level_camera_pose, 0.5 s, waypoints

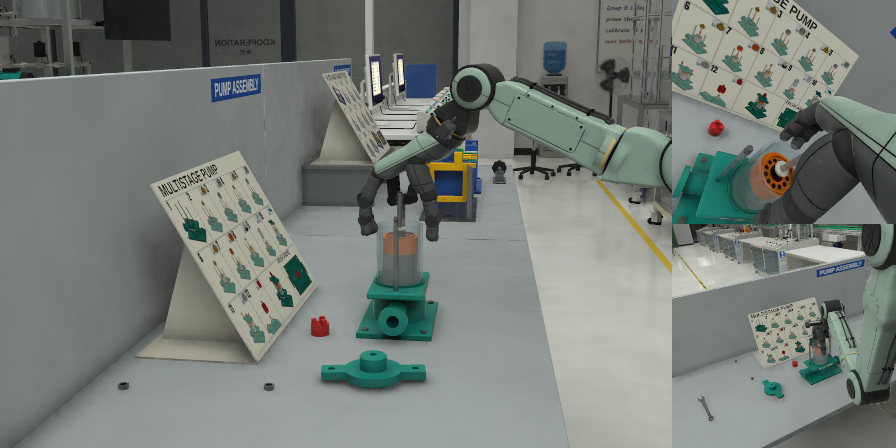R 102 286 1378, 0 100 1, -86 -1 50, 94, tips 19 -1 149, 31 113 150, 8 113 150, -13 48 79. Base. Camera 448, 0 20 98, 100 1 0
R525571594500600501414499550094t500500500i500500500m500500500r500500500 B500500500

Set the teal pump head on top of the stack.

R525557594500600501414499552081t500507500i500492500m500492500
